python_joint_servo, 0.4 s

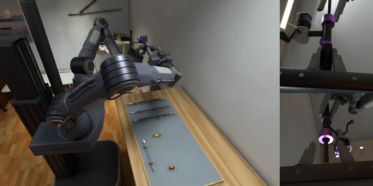R joints 8 44 31 89 69 69 61, 470 87 340, -19 96 19, -98 -20 4, 48. L joints 63 42 46 131 104 87 -127, 440 202 306, 58 -45 67, 75 0 -66, 23. Torso joints 455. Base. Camera 303 -698 636, 10 80 -59, 99 -11 1
right.servo_j([0.137, 0.770, 0.542, 1.548, 1.197, 1.197, 1.070])
right.gripper.move(0.048)
left.servo_j([1.094, 0.738, 0.800, 2.281, 1.812, 1.512, -2.212])
left.gripper.move(0.023)
torso.move(0.455)
base.move(0.000, 0.000, 0.000)

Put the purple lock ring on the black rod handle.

right.servo_j([0.029, 0.960, 0.587, 1.105, 0.811, 1.543, 0.587])
left.servo_j([1.229, 0.378, 0.892, 2.418, 2.042, 1.299, -1.633])
left.gripper.move(0.000)
